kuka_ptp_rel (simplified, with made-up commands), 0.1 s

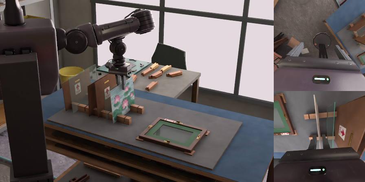R joints -11 101 -11 109 -70 2 154, 340 -482 174, -7 -6 -100, 70 71 -9, 18. L joints 144 29 -117 108 -78 44 163, 428 119 443, 0 0 -100, 0 -100 0, 110. Torso joints 882. Base. Camera -1498 -44 1005, 88 -25 -41, -27 -96 0

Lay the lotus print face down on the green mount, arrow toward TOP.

R: PTP_REL {A1 0.18, A2 0.14, A3 -0.28, A4 -0.15, A5 0.14, A6 0.16, A7 -0.17}
R: GRIP(0.4)
